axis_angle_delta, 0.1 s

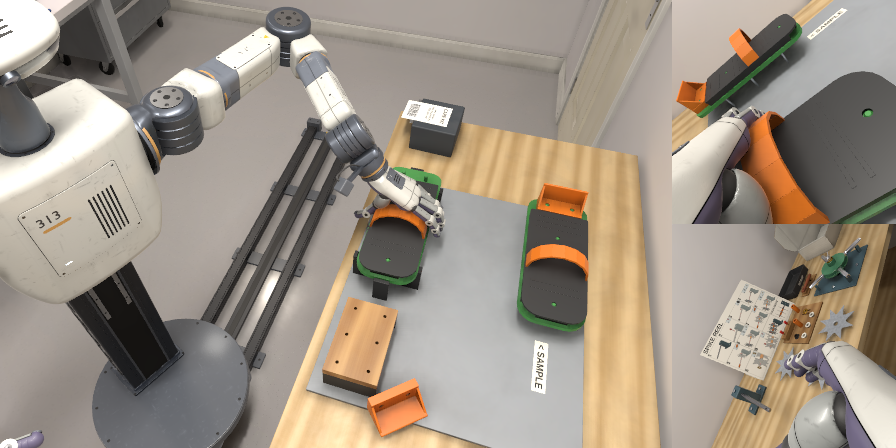R 482 -257 328, 64 74 -20, 69 -67 -29, 96, tips 15 -12 123, 21 106 124, 4 106 125, -13 107 122, -28 104 102. L 426 456 64, 4 -1 -100, -92 -40 -3, 96, tips 16 36 106, 22 -129 107, 4 -130 108, -13 -131 105, -30 -123 86. Base. Camera 788 -139 880, -43 48 -76, 75 66 -1

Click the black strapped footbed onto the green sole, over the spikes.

right position: 0.2 0.1 0.0; rotation: -0.49 0.87 -0.05 0.1
left position: 0.3 0.1 1.0; rotation: 0.88 -0.35 0.33 0.9; thumb: 0.1 -0.2 0.2; index: 0.0 0.1 0.1; middle: 0.0 0.0 0.0; ring: 0.0 0.0 0.0; little: 0.0 -0.2 -0.2
base: 0.0 0.0 0.0
